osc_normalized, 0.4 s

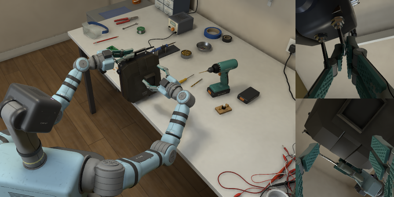R 637 -249 175, 70 70 -12, -62 52 -59, 84. L 675 -132 250, 64 -77 -9, 76 60 27, 6. Camera -433 -417 1043, 72 13 -68, 18 -98 0

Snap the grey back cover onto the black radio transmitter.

[-0.001, 0.090, 0.246, -0.524, -0.471, 0.056, -0.40, -0.043, -0.038, -0.001, 0.038, -0.040, -0.034, 1.00]
